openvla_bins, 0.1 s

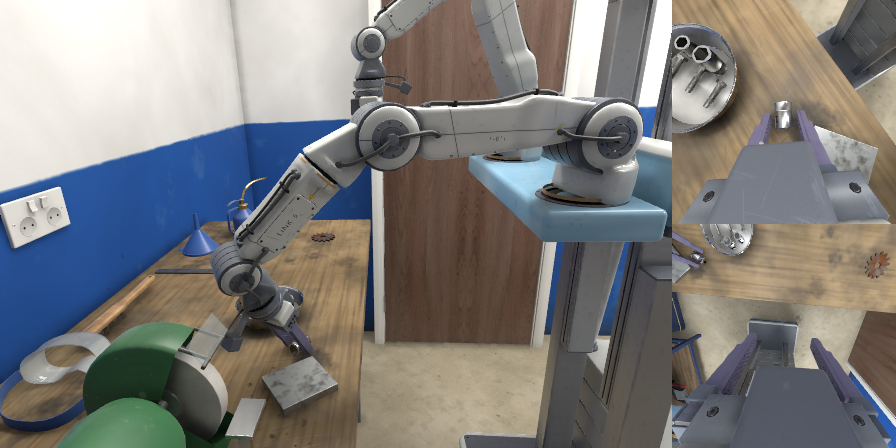R 81 -156 943, 5 95 32, 10 -32 94, 80. L -74 231 769, 32 67 67, 84 14 -53, 37. Camera 1379, -5 -95 -32

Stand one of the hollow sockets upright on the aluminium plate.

128 128 128 128 128 128 255 128 128 128 128 128 128 0
